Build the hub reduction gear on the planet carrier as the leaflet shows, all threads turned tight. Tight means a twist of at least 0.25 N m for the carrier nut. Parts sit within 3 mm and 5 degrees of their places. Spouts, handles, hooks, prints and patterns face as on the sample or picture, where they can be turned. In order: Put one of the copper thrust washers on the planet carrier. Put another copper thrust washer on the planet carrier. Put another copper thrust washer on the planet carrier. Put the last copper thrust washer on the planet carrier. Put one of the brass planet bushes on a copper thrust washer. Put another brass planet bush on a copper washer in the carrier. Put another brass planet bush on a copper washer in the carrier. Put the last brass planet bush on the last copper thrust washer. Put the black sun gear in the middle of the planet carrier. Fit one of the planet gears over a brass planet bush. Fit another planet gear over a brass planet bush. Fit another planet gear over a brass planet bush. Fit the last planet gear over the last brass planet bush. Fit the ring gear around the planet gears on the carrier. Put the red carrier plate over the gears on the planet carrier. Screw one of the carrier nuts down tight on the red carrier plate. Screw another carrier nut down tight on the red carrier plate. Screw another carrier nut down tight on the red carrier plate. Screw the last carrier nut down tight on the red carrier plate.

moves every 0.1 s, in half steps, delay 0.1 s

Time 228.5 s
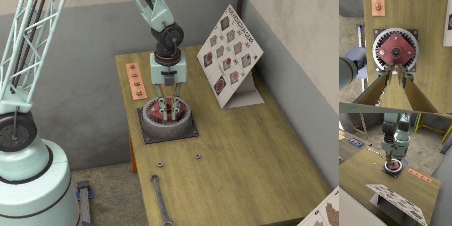C541 R497759554501600500600499500017e441573529

R498500501503576501500
R499500503500578500500
R499500503500578500500
R499500503502578499500
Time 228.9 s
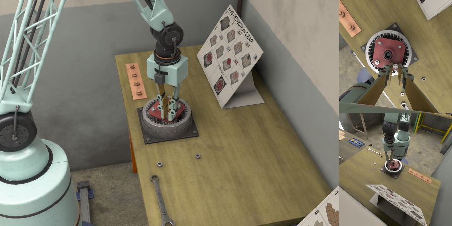C541 R496759554500600499583500444017e441573529

R499500503502578499500
R500500504502576499500
R500500504502576499500
R501500502502554499500
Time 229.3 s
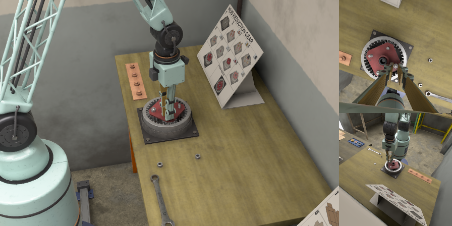C541 R496759555500600499536500407017e441573529

R501500502502522499500
hold
hold
R502500499500498500510
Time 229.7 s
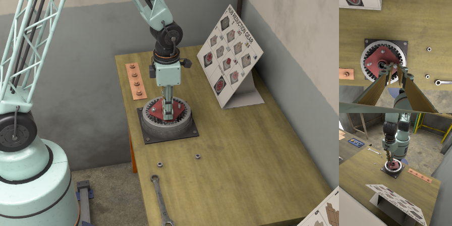C541 R496759555500600500512500401017e441573529

R502500499500492500506
R499500498500466500500
R496500495500436500500
R498500494502424499500
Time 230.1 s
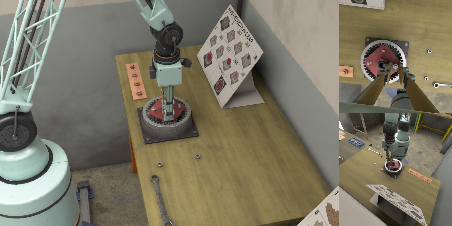C541 R496759555500600499524500403023e441573529

R502500495500422500500
R502500495500422500500
R503500497500424500500
R505500496500424500500
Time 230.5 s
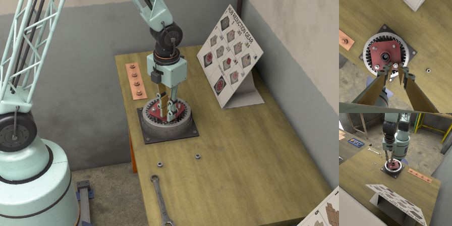C541 R496759554500600500574500433023e441573528

R506500498500422500500
R506500498500422500500
R504500500500422500500
R505500502500424500500
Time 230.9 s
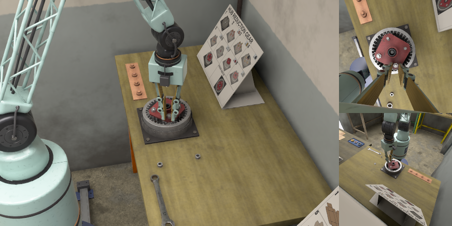C541 R497759553500600500599500486023e441573528

R504500500499424498500
R504500500499422498500
R505500502500420500500
R506500504500420500500
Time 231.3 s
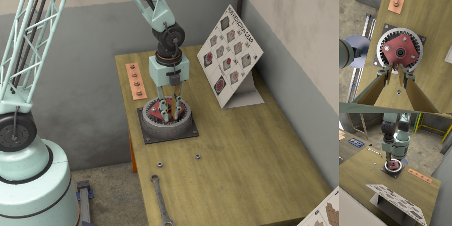C541 R498759553500600500589500545023e442573528

R504500505500420500500
R502500506500418500500
R504500505500418500500
R501500504500420500500
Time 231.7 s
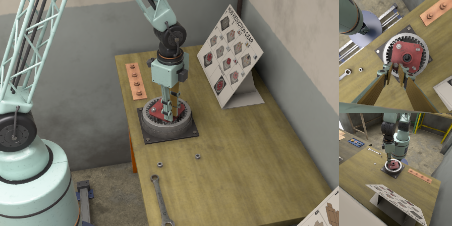C541 R499759554500600500546500589023e442574529

R498500505500420500500
R495500504500436500500
R496498501500468500500
R500498500
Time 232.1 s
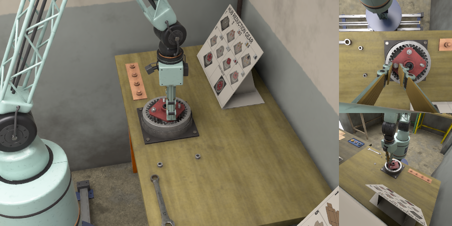C541 R499759556500600500490500600023e442574529

hold
hold
R500500500500500500489
hold
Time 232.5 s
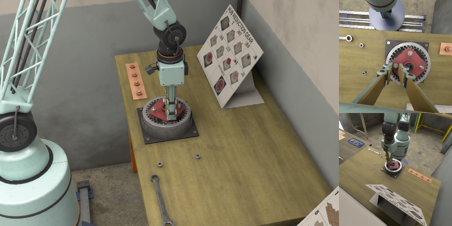C541 R499759556500600500487500599023e442574529

hold
hold
hold
hold
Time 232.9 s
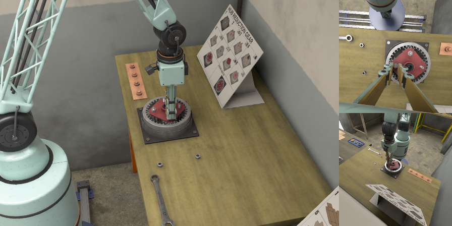C541 R499759556500600500486500599017e442574529

R499500498500516500500
R499502498500548500500
R499502496500574500500
R499502496500582500500
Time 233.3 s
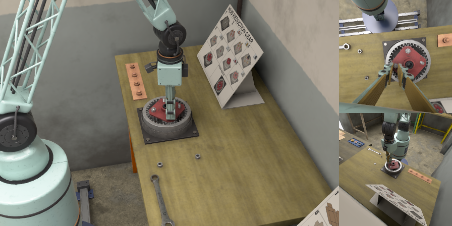C541 R499759555500600500511500599017e442574529

R499502496500582500500
R497502497500580500500
R497502497500580500500
R497502499500578500500
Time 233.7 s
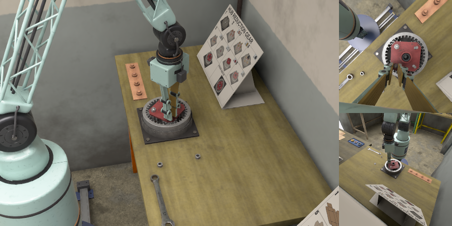C541 R498759554500600500568500574017e442574529

R497502499500578500500
R496502500500578500500
R496502500500576500500
R496502501500576500500
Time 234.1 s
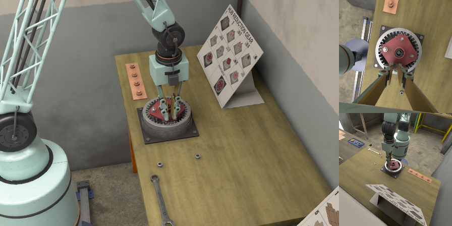C541 R497759554500600500598500522017e441573528

R496502501500578500500
R496502501500578500500
R497502503500576500500
R497502503500576500500
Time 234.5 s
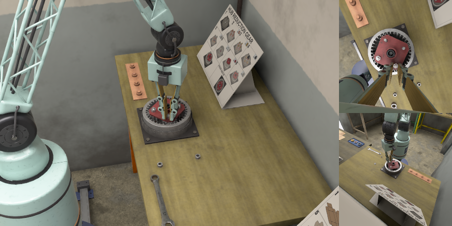C541 R496759554500600500593500463017e441573528

R499502503500578500500
R499502503500578500500
R500502504500576500500
R500502504500576500500
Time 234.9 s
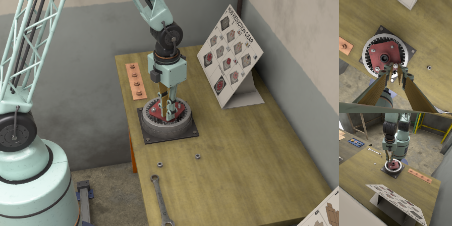C541 R496759555500600500556500417017e441573529

R500502504500576500500
R501502502502554499500
R501502502502522499500
hold
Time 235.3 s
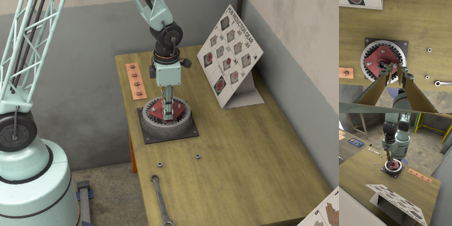C541 R496759555500600500513500401017e441573529

R502502499500500500500
hold
hold
R500500500500500500500
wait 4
R502500499500498500510
R502502499500492500506
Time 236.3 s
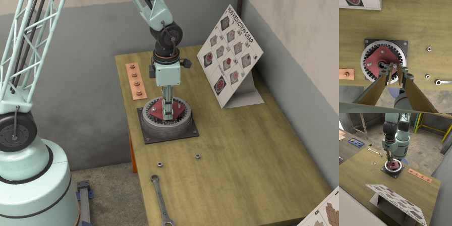C541 R496759555500600500512500401017e441573529

R501502497500466500500
R498500494500438500500
R498500494500424500500
R500500496500422500500
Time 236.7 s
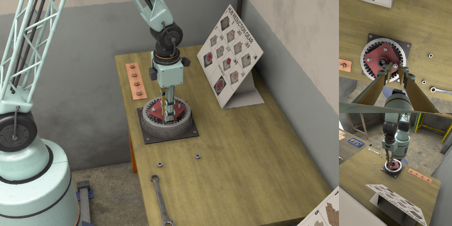C541 R496759555500600500537500407023e441573529

R503500497500422500500
R503500497500422500500
R506500498500422500500
R506500498500424500500
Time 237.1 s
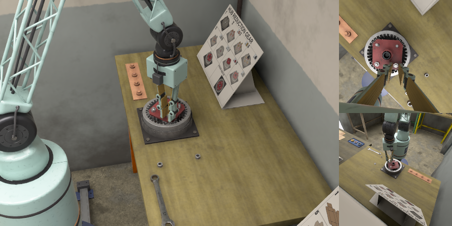C541 R496759554500600500583500445023e441573528

R506500498500424500500
R506500498499422498500
R504500500499422498500
R503500501500424500500
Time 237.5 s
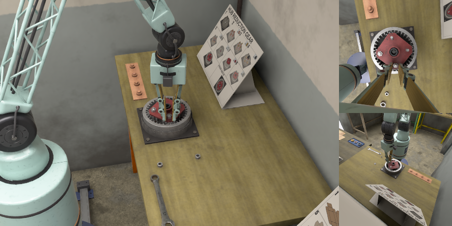C541 R497759553500600500600500501023e442573528

R505500502500422500500
R505500502500420500500
R506500504500420500500
R506500504500420500500
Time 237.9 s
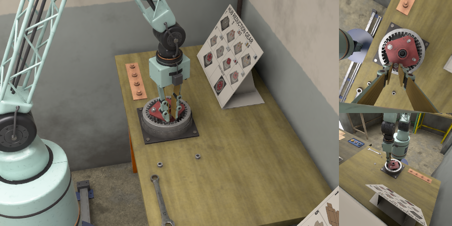C541 R498759554500600500581500558023e442574528

R504498505500420500500
R502500506500420500500
R500502504500418500500
R497500503500418500500
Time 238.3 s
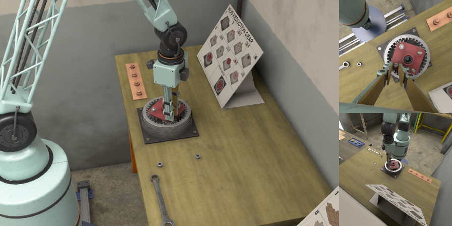C541 R499759555500600500532500595023e443574529

R495498504502436499500
R497500503502468499500
R500500500
hold
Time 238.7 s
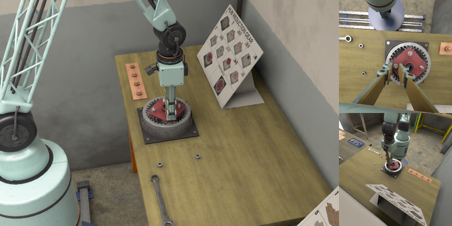C541 R498759556500600500486500599023e442574529

hold
R500500500500502500486
hold
hold
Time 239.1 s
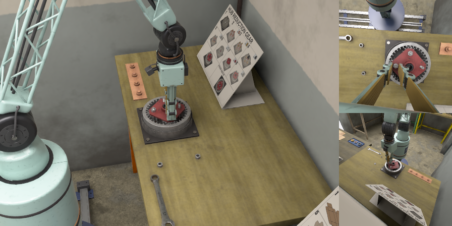C541 R498759555500600500487500599023e442574529

hold
hold
hold
hold
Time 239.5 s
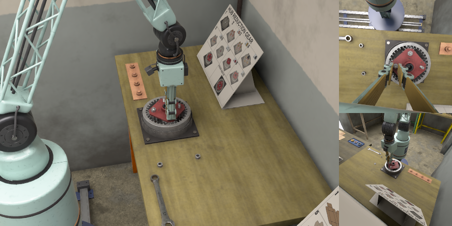C541 R498759556500600500487500599017e442574529

hold
R502500499500514500500
R501500497500548500500
R500500496500574500500
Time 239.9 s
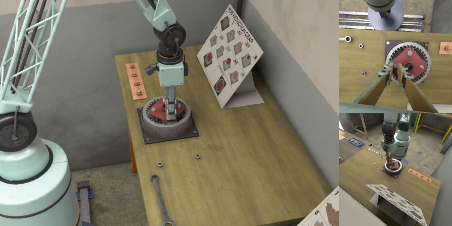C541 R498759555500600500491500600016e442574529

R500500496500582500500
R499500496500582500500
R499500496500580500500
R499500496500580500500
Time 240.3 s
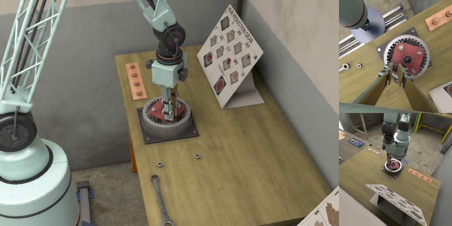C541 R498759555500600500549500587016e442574529

R497500497500580500500
R497500499500578500500
R497500499500576500500
R497500499500576500500
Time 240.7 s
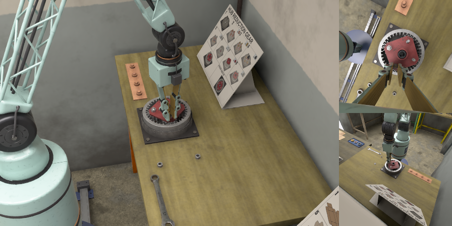C541 R498759554500600500590500543016e442574529

R497500499500578500500
R497500499500578500500
R498500501500576500500
R498500501500576500500
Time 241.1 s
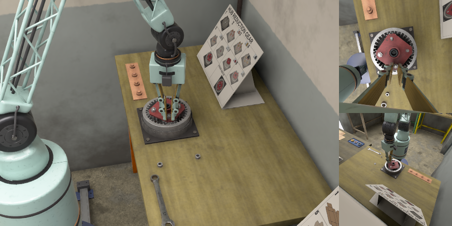C541 R497759554500600500599500485016e441573529

R498500501500578500500
R499500503500578500500
R499500503500578500500
R499500503500576500500
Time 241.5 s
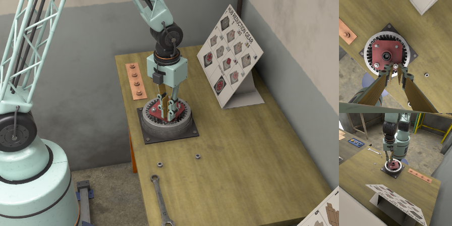C541 R496759554500600500573500432016e441573529

R499500503500576500500
R499500503500576500500
R501500502500554500500
R500500500500522500500
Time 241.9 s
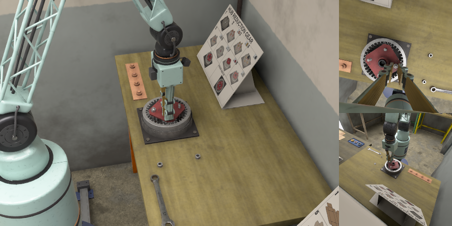C541 R496759555500600500522500403016e441573529

hold
hold
R500500500500498500510
R500500500500492500506
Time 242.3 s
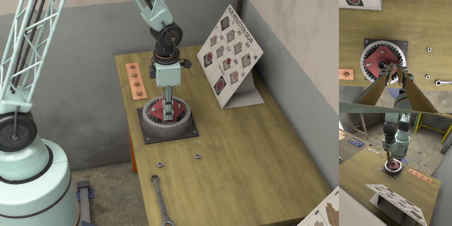C541 R496759555500600500512500401016e441573529

R499500496500466500500
R498500494500438500500
R498500494500424500500
R500500496500422500500
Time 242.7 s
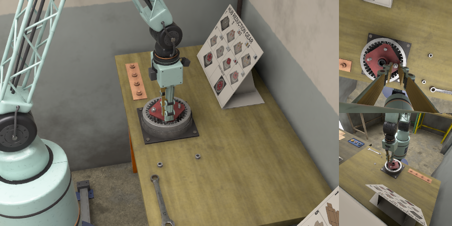C541 R495759555500600500537500407023e441573529

R503500497500422500500
R505500496500422500500
R505500496500424500500
R506500498500424500500
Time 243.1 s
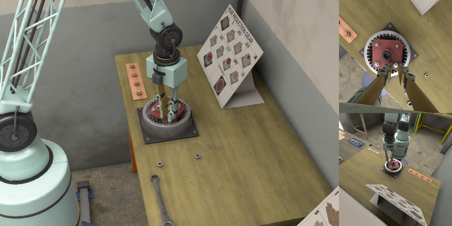C541 R496759554500600500583500445023e441573528

R506500500500422500500
R504500500500422500500
R504500500500424500500
R504500500499424498500
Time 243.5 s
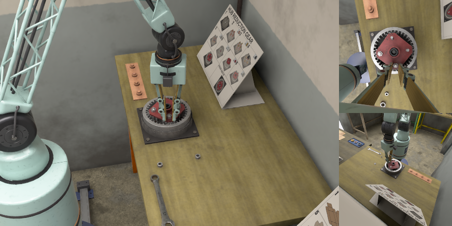C541 R497759553500600500600500501023e442573528

R504500500499422498500
R505498502500420500500
R506500504500420500500
R504500505500420500500
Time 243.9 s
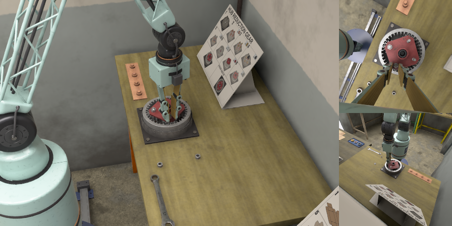C541 R498759554500600500581500558023e442574528

R504500505500418500500
R504500505500418500500
R500500506500420500500
R496500506500420500500
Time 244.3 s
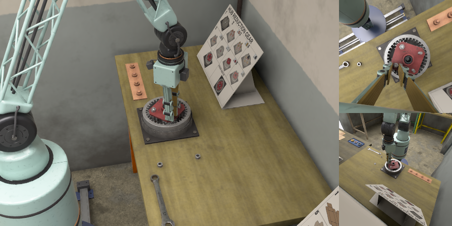C541 R499759555500600500532500595023e443574529

R497500503500434500500
R498500501500468500500
hold
hold
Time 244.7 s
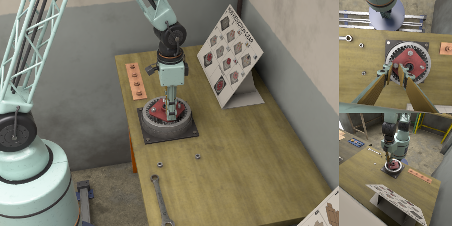C541 R499759556500600500486500599023e442574530

R500500500502500499486
hold
hold
hold
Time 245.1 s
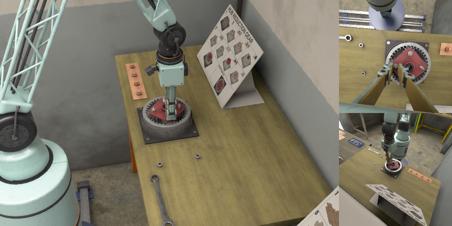C541 R498759556500600500486500599018e442574529

hold
hold
R500500500500504500500
R501500497500532500500
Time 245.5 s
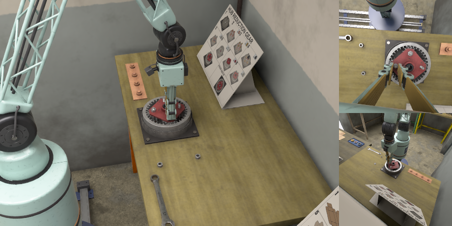C541 R498759556500600500486500599016e442574529

R500500496500564500500
R500500496500580500500
R499500496500582500500
R499500496500580500500
